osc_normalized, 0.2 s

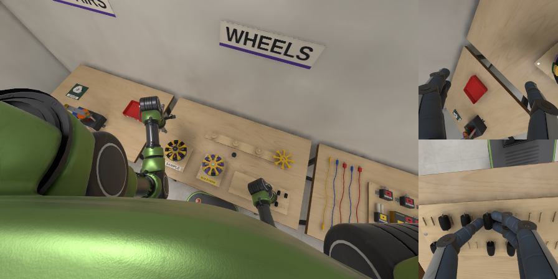R 243 -258 30, -1 -7 -100, 8 99 -7, 13, tips 0 -16 146, 12 13 148, -12 14 148. L 488 404 217, 51 23 -83, -75 -34 -56, 126, tips 0 75 145, 12 -74 147, -12 -74 147. Base. Camera 89 17 1034, 39 11 -91, 27 -96 0

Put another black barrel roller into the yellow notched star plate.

[0.000, 0.000, 0.000, 0.000, 0.000, 0.000, 1.00, 0.000, 0.023, -0.012, 0.000, -0.004, -0.012, 0.000, -0.015, -0.010, 0.000, 0.000, 0.000, 0.000, 0.000, 0.000, -1.00, 0.000, 0.000, 0.000, 0.000, 0.000, 0.000, 0.000, 0.000, 0.000, 0.000, 0.000, 0.000]
